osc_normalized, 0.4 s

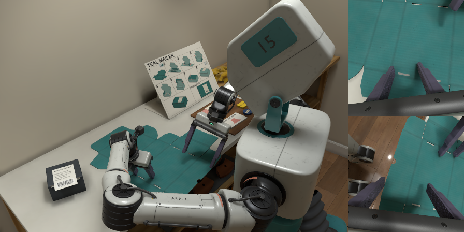R 349 -69 854, 23 38 -90, 97 0 24, 110. L 512 75 819, 8 -43 -90, -98 -18 0, 60. Base. Camera -58 747 1606, 45 -72 -52, -86 -50 -5

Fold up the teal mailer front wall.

[0.001, 0.021, 0.000, 0.000, 0.000, 0.000, -0.72, -0.067, 0.049, 0.000, -0.003, -0.004, 0.121, 0.06, 0.000, 0.000, 0.000]
